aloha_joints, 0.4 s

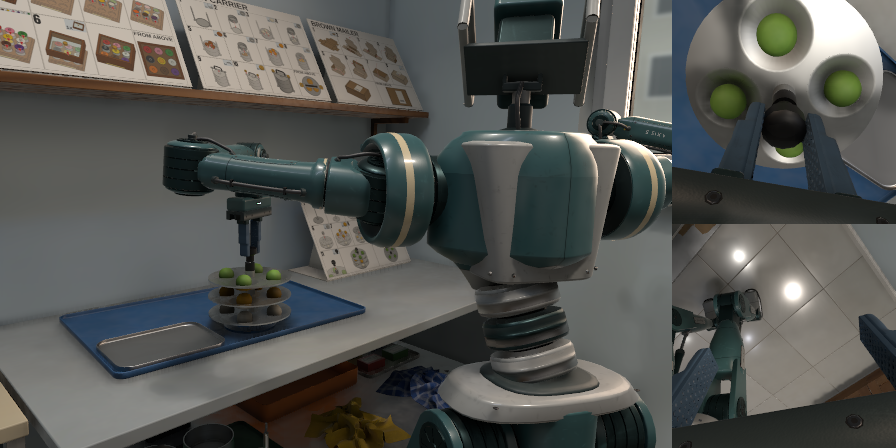R joints 44 103 -20 129 -67 102 -145, 269 -383 270, 0 0 -100, 0 -100 0, 110. L joints 107 71 -103 100 -84 91 -102, 438 393 181, 0 -1 -100, -76 64 -1, 30. Torso joints 393. Base. Camera -722 510 419, 95 -26 -15, -26 -97 2
[1.862, 1.248, -1.801, 1.740, -1.469, 1.594, -1.788, 0.28, 0.769, 1.799, -0.356, 2.256, -1.166, 1.786, -2.537, 1.00, 0.393, 0.000, 0.000, 0.000]

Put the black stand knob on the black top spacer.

[1.814, 1.245, -1.764, 1.737, -1.483, 1.598, -2.733, 0.00, 0.764, 1.793, -0.351, 2.255, -1.170, 1.790, -2.533, 1.00, 0.394, 0.000, 0.000, 0.000]
